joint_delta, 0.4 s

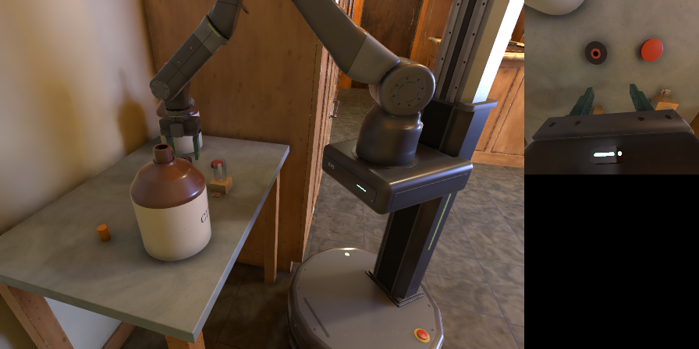R joints 28 59 74 0 48 -92, 538 -327 67, 0 0 -100, -90 45 0, 66. Torso joints 465. Camera 631 510 460, -34 -80 -50, -92 39 0

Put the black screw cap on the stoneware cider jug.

R549526437501539602500
